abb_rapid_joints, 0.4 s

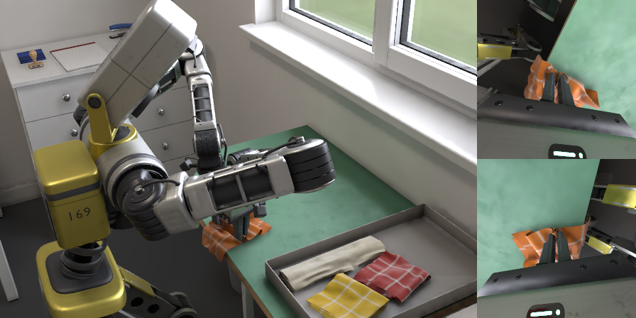R joints 111 29 -120 130 -87 57 170, 292 -72 24, -3 10 -99, -97 -26 0, 7. L joints 109 15 -115 129 89 -58 35, 269 12 25, 2 -10 -99, 97 25 0, 8. Torso joints 300. Base. Camera -151 -1078 875, 35 79 -50, 90 -43 -5
T_ROB_R: MoveAbsJ [110.7,29.2,-120.2,130.3,-87.1,57.4,170.4], vmax, fine, tool0;
T_ROB_R: g_MoveTo 6.7;
T_ROB_L: MoveAbsJ [109.3,15.2,-115.3,128.9,89.1,-58.0,35.4], vmax, fine, tool0;
T_ROB_L: g_MoveTo 8.0;
Set_torso [300.2];
Set_base [0.0,0.0,0.0];

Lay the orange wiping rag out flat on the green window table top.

T_ROB_R: MoveAbsJ [111.0,29.3,-120.0,130.6,-86.6,58.1,169.3], vmax, fine, tool0;
T_ROB_R: g_MoveTo 4.7;
T_ROB_L: MoveAbsJ [109.6,14.7,-114.9,129.5,89.1,-58.2,37.8], vmax, fine, tool0;
T_ROB_L: g_MoveTo 6.5;
